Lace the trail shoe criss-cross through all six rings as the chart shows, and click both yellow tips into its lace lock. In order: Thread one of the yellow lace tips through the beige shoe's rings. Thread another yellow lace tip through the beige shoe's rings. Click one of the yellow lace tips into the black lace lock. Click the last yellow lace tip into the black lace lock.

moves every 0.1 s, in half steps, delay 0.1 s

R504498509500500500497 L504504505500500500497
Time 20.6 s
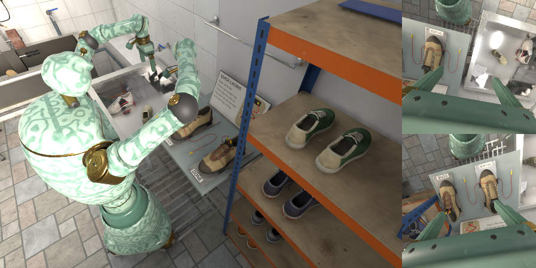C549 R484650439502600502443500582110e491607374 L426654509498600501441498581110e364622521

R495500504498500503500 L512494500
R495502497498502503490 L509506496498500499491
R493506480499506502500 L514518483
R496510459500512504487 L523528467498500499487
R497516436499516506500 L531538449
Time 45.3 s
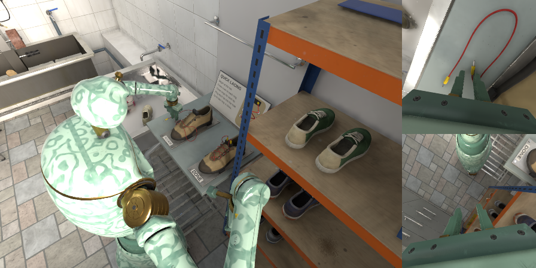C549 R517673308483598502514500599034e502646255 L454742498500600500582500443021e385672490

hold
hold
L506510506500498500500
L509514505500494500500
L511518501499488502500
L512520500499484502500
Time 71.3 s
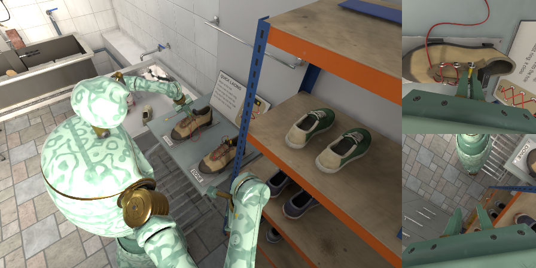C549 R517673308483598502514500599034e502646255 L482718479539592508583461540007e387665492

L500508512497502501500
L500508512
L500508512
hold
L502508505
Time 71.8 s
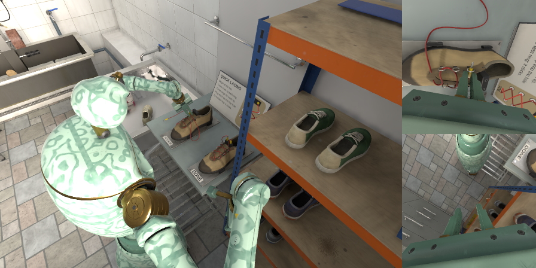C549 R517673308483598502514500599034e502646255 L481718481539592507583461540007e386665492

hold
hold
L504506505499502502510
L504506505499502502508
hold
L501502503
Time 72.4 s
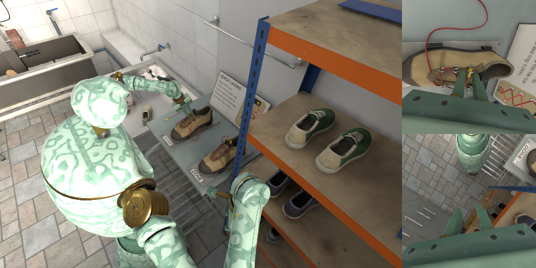C549 R517673308483598502514500599034e502646255 L481718481539592507583461539015e386665492

L498496503497500501503
L496492507
L497492505
L498498503499502502500
hold
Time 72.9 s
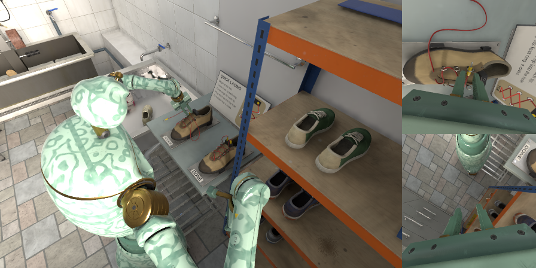C549 R517673308483598502514500599034e502646255 L479715482539592507583461540018e384663492

L504506505
hold
hold
L501508510
L497508517503500504500
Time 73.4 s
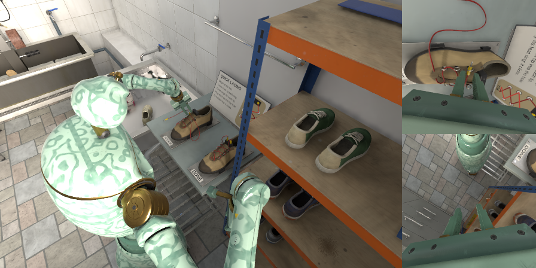C549 R517673308483598502514500599034e502646255 L479715482539592507583462540018e384663492

L495510525504500505500
L496512532507500504500
L499518527
L504524518501500503500
L508522511
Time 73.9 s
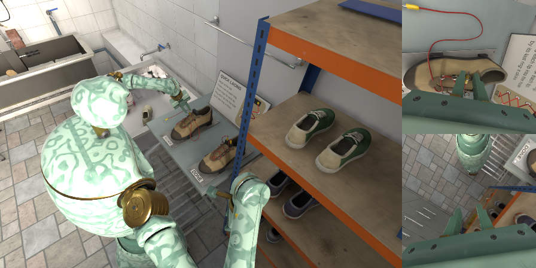C549 R517673308483598502514500599034e502646255 L477717488537592512584461539018e384663492

L508518507
L506514506
hold
hold
L503506502499500502482
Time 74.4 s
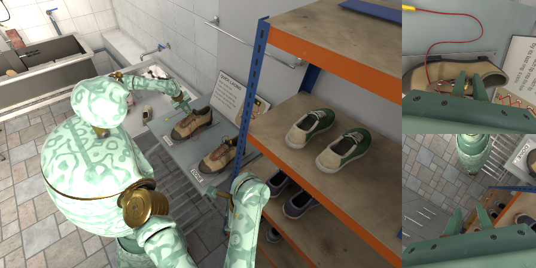C549 R517673308483598502514500599034e502646255 L478719489537592512584461539018e384664492

hold
L504508505
hold
L505508503497502501500
hold
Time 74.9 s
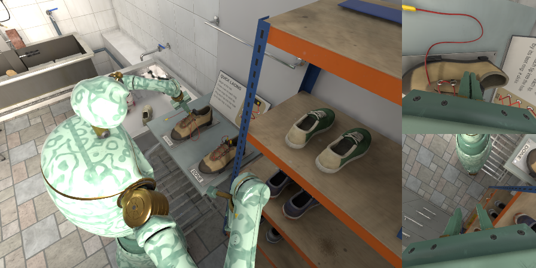C549 R517673308483598502514500599034e502646255 L478719489536592513584462539002e385664492

hold
hold
L503508506499508502500
L505506512500516500500
L504506521502528501500
L505504528508536502500
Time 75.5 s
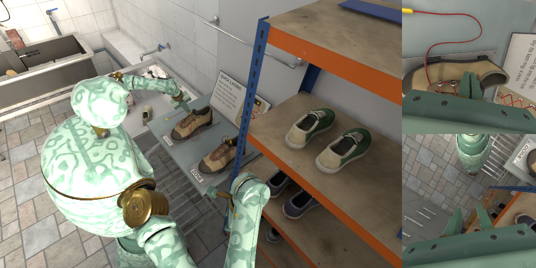C549 R517673308483598502514500599034e502646255 L478719490538592510587461531002e384664492

L507496532522534506500
L507486536540528506500
L507478541551522508500
L505474544551514508500
L502472554535502511500
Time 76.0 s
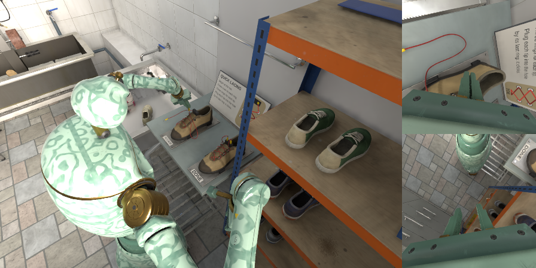C549 R517673308483598502514500599034e502646255 L479715497537589526592462498002e385663492

L498470565521492512500
L490462568510488510500
L480454564506486510500
R502506517 L474450563505486512500
L474448563503488511500
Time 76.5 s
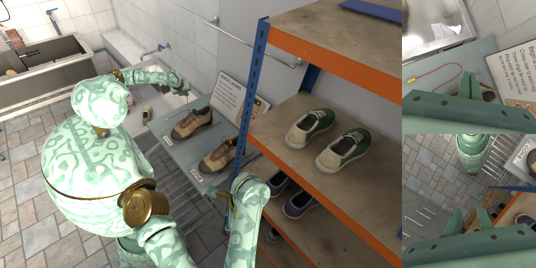C549 R517673308483598502514500599034e502646255 L475702513527584547596471496002e386658493

L474446566503488511500
L475448564506486510500
L475446564506488510500
L476448562505490512500
L481454558503490511500
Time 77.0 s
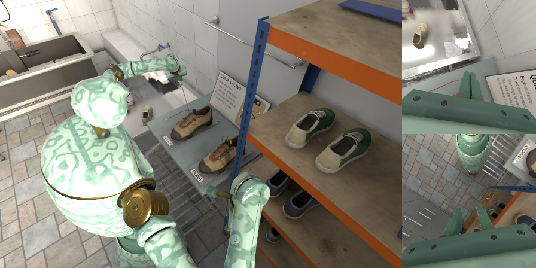C549 R517673308483598502514500599034e502646255 L465684531512583555598481508002e388650494

L486462549502492508500
L493476537503496506500
L497488526
L502498517
hold
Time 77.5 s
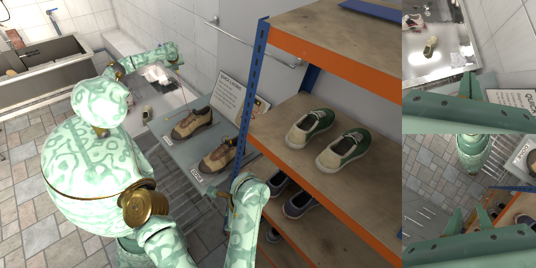C549 R517673308483598502514500599034e502646255 L461675539504581558598485513002e390648494

hold
hold
L507506508
L507504513
L506502515
L506500515
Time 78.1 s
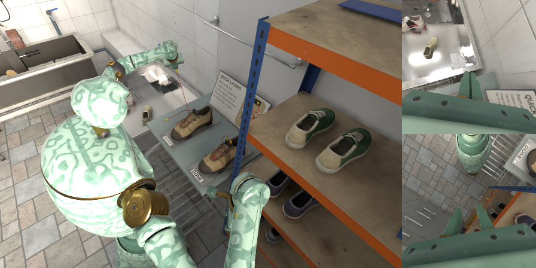C549 R517673308483598502514500599034e502646255 L460674541504581558598486513002e390648494

L505500516
L505498516
L506498517
L505500519
L505500516
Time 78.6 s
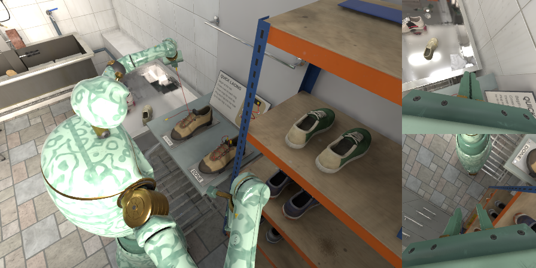C549 R517673308483598502514500599034e502646255 L460672543504581558598486513002e390647494

L505500516
L504498518
L506500517
L506500517
L506500517
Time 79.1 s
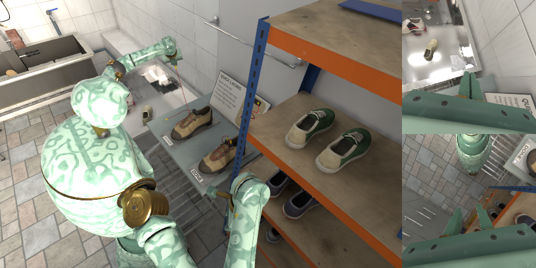C549 R517673308483598502514500599034e502646255 L459671545504581558598485513002e390646494

L506498517
L505498519
L505498519
L505498519499502502500
R503506515 L509506509497502501500
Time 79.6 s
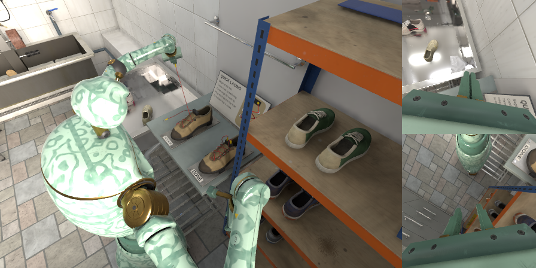C549 R517673308483598502514500599034e502646255 L459669547504581558598486513002e391646494

L508508507499502502500
L506506510
hold
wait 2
L509508509
L512514507496506503500
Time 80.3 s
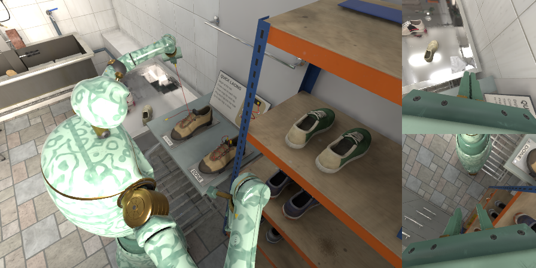C549 R517673308483598502514500599034e502646255 L459669547504581558598486513002e391646494

L520526502494512503500
L530548492490520506500
L539566483488530509500
L547578478485536510500
L550588473485540510500
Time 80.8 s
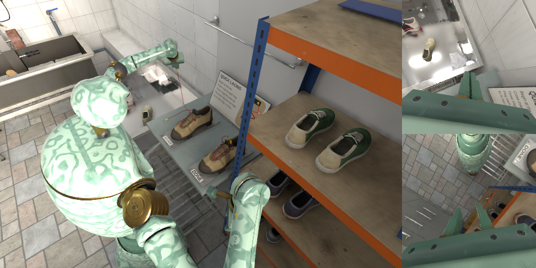C549 R517673308483598502514500599034e502646255 L464680542509585552600492497002e393651494

L550592473485542510500
L551592474482542511500
L550592476485542510500
L548592483488542509500
L542596494492546507500
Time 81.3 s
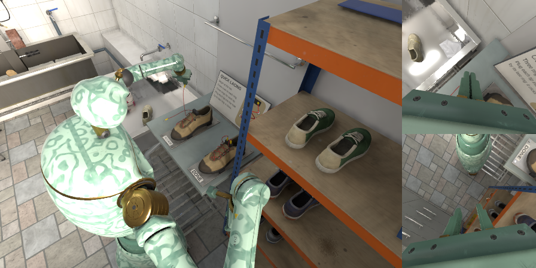C549 R517673308483598502514500599034e502646255 L475702533516591537593498464002e399658492

L542600503497548505500
L535602515502550501500
L529604526504552500500
L518600538506544501500
L503592548507534504500
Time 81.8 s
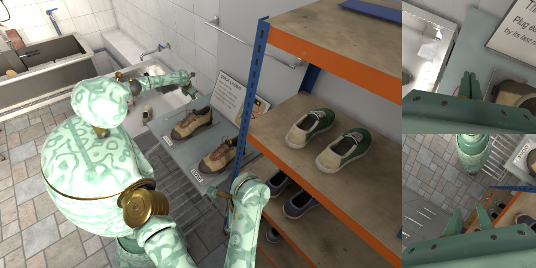C549 R517673308483598502514500599034e502646255 L488729527531592524562499422002e409672485

L487576557506518506500
L475560561505504507500
L468548562506500510500
L468540562505498512519
L468532560503498511500
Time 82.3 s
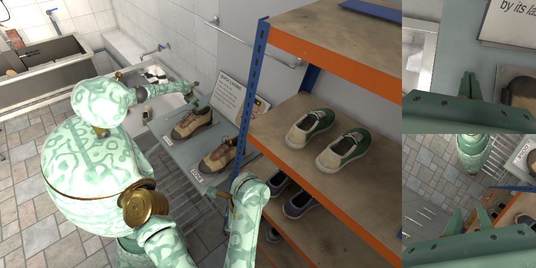C549 R517673308483598502514500599034e502646255 L490741527536591522551500414003e414676481

hold
hold
L469522559
L470512557
L472500551502498508500
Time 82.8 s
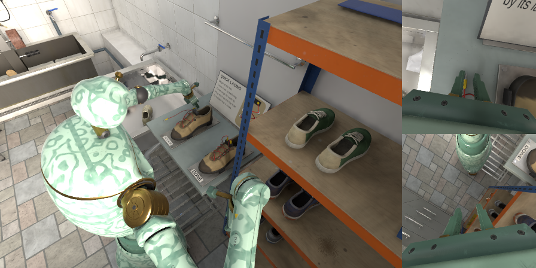C549 R517673308483598502514500599034e502646255 L490741527535591521551500414021e414676482

L474482543501496507500e443468537
L475468532499492506500e442460538
L475464520493476508500
L476464510488460509500
L476472502482446511500
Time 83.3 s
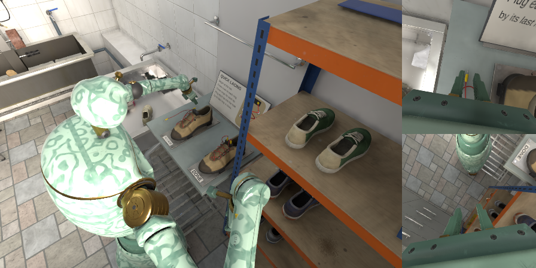C549 R517673308483598502514500599034e502646255 L487731526532592523558500419021e407671486

L475476500481436513500
L474478497481432513500
L474478493481430510500
L475484491482430508500e490460513
L475488491483430506500e488460514
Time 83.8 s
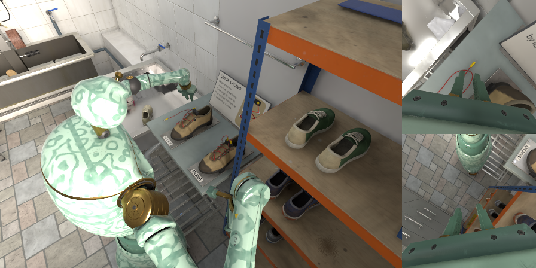C549 R517673308483598502514500599034e502646255 L478722522512597520594496466021e406666489

L476490486484430505500
L475494484486430501500
L474498485487430499500
L474502485489430499500
L472506484490430497500
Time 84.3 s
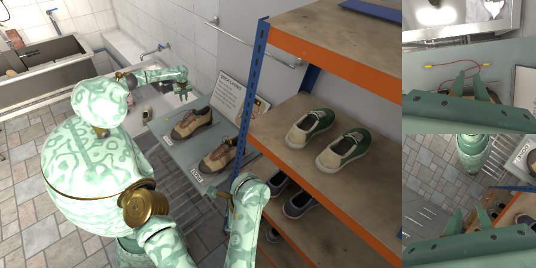C549 R517673308483598502514500599034e502646255 L469718516500599511594497533021e401662491

L472506484490428497500
L470506483490426497500
L470508483491426495500
L468512484493426496500
L468518484492426498500
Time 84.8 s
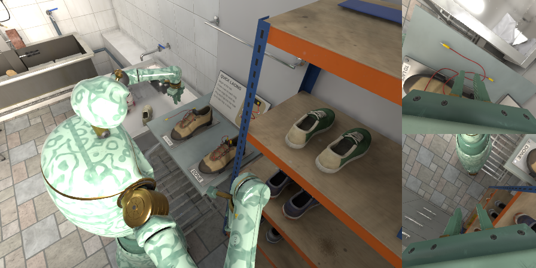C549 R517673308483598502514500599034e502646255 L459718510499600504552497586021e390659493

L469526485494428499500
L469532485496428500500
L468540484496428500500
L468544484498430499500
L473542487498438499500
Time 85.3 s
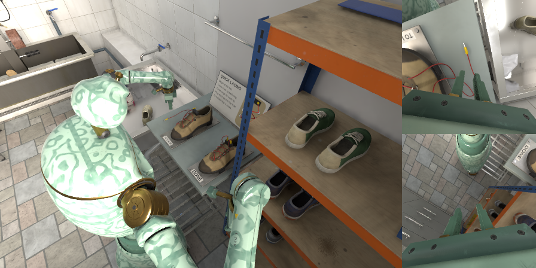C549 R517673308483598502514500599034e502646255 L447726503500600500477500597021e377659493

L478538490497446501500
L487530495497462501500
L494520499497478501500
L499512502499490502500
hold
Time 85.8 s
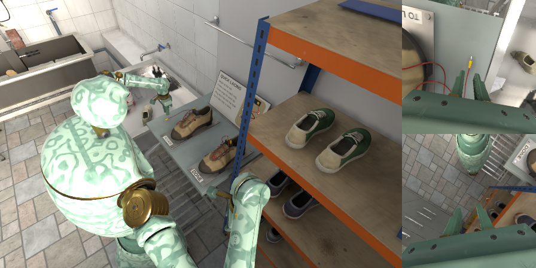C549 R517673308483598502514500599034e502646255 L441732500500600500444500583021e373660492

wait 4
L503506506
hold
L503508506
hold
hold
L506516506
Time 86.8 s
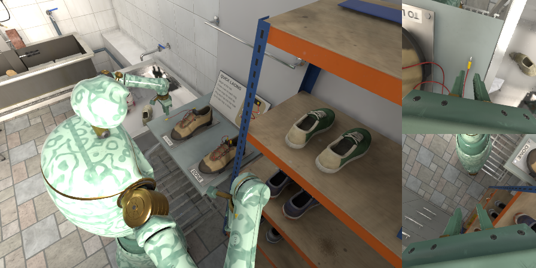C549 R517673308483598502514500599034e502646255 L441732500500600501443499582021e373660492

L506528506497500501500e501488503
L506544506e503492502
L508552507
L508550507
L505540507
